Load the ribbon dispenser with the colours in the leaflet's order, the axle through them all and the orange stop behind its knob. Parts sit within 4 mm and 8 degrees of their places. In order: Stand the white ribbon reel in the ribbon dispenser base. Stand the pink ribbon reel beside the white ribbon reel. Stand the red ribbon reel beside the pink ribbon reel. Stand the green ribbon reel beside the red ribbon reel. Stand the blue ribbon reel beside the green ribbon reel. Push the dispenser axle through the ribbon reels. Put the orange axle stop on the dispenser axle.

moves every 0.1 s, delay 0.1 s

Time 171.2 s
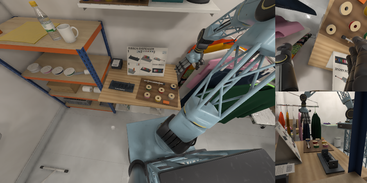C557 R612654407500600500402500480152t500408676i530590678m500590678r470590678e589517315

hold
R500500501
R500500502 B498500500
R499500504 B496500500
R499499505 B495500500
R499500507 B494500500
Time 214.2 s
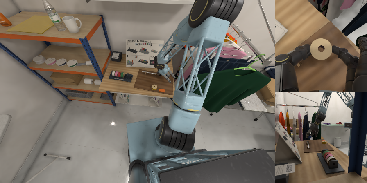C557 R574695434540586533558504418051t500461676i530602673m500536678r470603673e570537356

R442495502495509524500t500519495m500471491r500498501e521500495
R441494501494509525500i500497501r500497501
R439495502494510525500r500497501
R439495502494510525500
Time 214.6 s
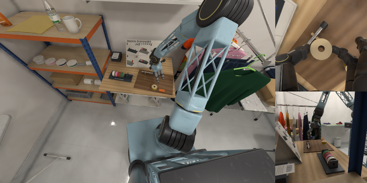C557 R548693434513597522542515410051t500461676i530596676m500536677r470598675e576537354

R439496501495509526500r500497501
R439496502495509526500
R439496502495510526500
R438496502495510526500
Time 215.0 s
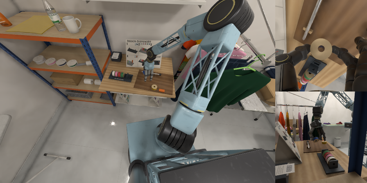C557 R521691434481597515522519404051t500461676i530595676m500536677r470595676e587544357

R439496501495510526500
R439497500495510527500
R439497501495510527500
R442497500495509525500
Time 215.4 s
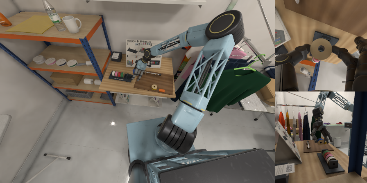C557 R494689434450585513500515401051t500461676i530595676m500536677r470595676e599557364

R446497500496508523500
R459503500497506518500
R476512500498504512500
R489512500
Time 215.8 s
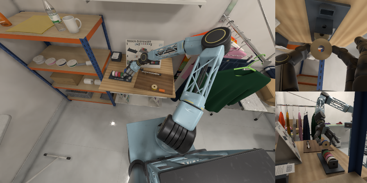C557 R474689434430570514486507401051t500461676i530595676m500536677r470595676e606576372

R496506500500501503500
hold
hold
R501510500
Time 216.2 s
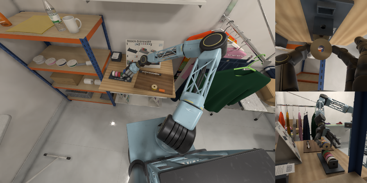C557 R472691434427567515485506401051t500461676i530595676m500536677r470595676e607582375

R501519500
R501523500
R501520500
R500516500
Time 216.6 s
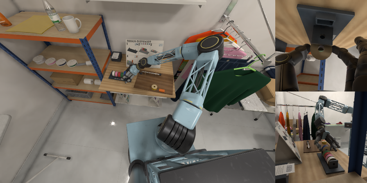C557 R472699434427567515485505401051t500461676i530595676m500536677r470595676e608587377

R500512501t500514497m500478495
R500510500t500505499m500492499
R500508499t500499500m500500501
R500505499m500500499
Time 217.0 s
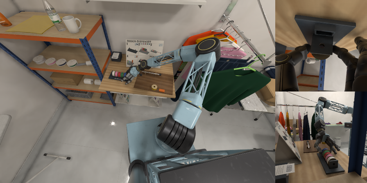C557 R472704434427567515485506401053t500461676i530595676m500537678r470595676e607592378

Rt500499500m500500499
Rt500499500m500500499
Rt500497500m500502500
Rt500493500i500510495m500507500r500510495
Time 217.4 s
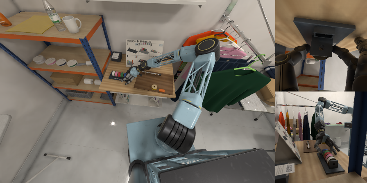C557 R472705434427567515485506401057t500459676i530595676m500539678r470595676e607592379

Rt500491500i500519489m500509500r500519489
Rt500494500i500520488m500507500r500520488
R499499501i500519487m500503500r500519487
Ri500513491r500513490
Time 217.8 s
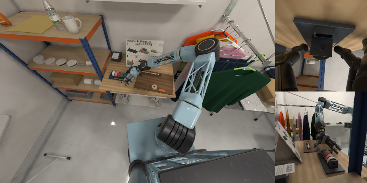C557 R472705434427567515485506401071t500452676i530613666m500546678r470613666e607592379

Ri500508494
Ri500504497r500505496
hold
R500494499i500501499
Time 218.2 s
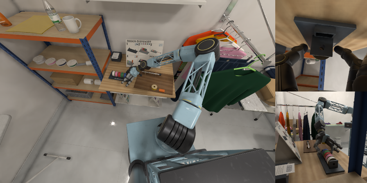C557 R472705434427567515485506401072t500452676i530624658m500546678r470624657e607592379

R500483499
R505474501500501498500
R513471502499501496500i500502498
R523474504498501493500t500503500m500497500
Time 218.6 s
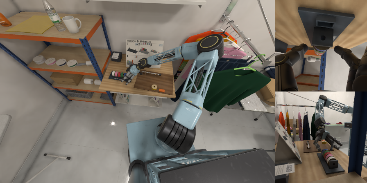C557 R473697434429568516484506401072t500452676i530622659m500546678r470625657e607586377

R532480506497501490500t500507500m500493500e495462483
R538489507496501488500t500510500m500490500e491463484
R543498507496501486500t500512500m500488500e488467486
R547503507496501485500t500512500m500489500e486471489
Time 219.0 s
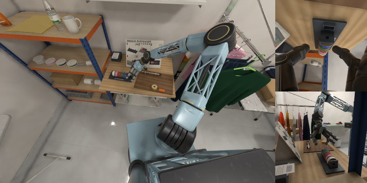C557 R488690437440579514483504402058t500458676i530622659m500539678r470624657e606570369

R548504507495502485500t500512500m500489500e484473491
R548505508495502485500t500508500m500493500
R548505508496502484500t500506499i500501499m500491498r500498502
R548505508496502484500t500501500i500503497m500500501r500501500
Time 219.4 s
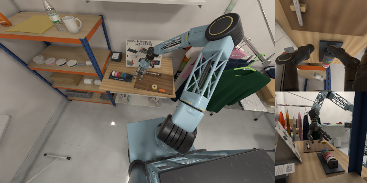C557 R509693440458590510482502402035t500470676i530622659m500528678r470624657e601560365

R547505507496501484500t500503500m500498501
R547505508495501484500t500503499i500503497m500496499r500499500
R546505508496502484500t500513496i500499500m500481493r500496503
R542505507496502485500t500501500i500503497m500498500r500501499
